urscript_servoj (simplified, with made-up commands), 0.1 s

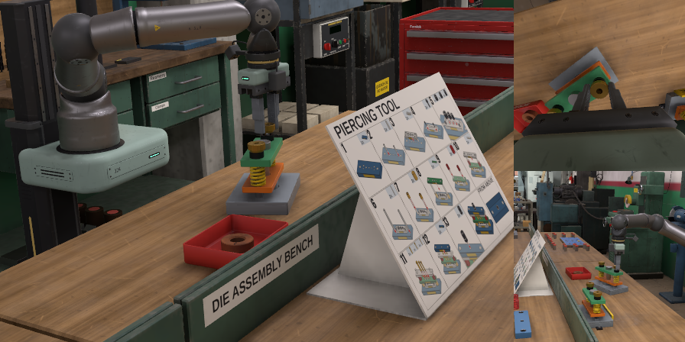R joints -128 -68 -87 92 -68 92 -132, 583 -46 138, 0 0 -100, 13 99 0, 33. Torso joints 519. Base. Camera 1495 -1476 552, -53 80 -29, 84 54 -5
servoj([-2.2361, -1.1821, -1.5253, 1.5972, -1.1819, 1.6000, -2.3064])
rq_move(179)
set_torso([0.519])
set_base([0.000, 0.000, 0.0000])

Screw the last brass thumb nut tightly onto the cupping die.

servoj([-2.2346, -1.1279, -1.5838, 1.6002, -1.1284, 1.5475, -1.8630])
rq_move(209)
